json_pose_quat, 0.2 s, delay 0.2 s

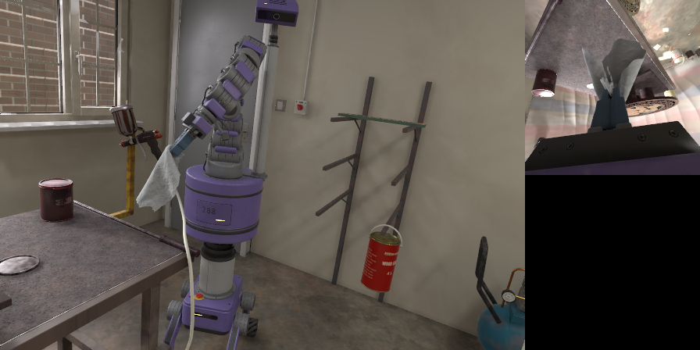R 458 -57 1142, 37 -51 -78, 81 58 0, 4. Base. Camera 1438 318 1351, -96 -10 -24, -13 98 11
{"arm": {"position": [0.458, -0.057, 1.142], "rotation": [0.298, 0.431, 0.838, -0.152], "gripper": 0.004}, "base": [0.000, 0.000, 0.000]}

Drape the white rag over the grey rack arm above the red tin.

{"arm": {"position": [0.458, -0.056, 1.144], "rotation": [0.300, 0.422, 0.842, -0.152], "gripper": 0.000}, "base": [0.000, 0.000, -0.001]}
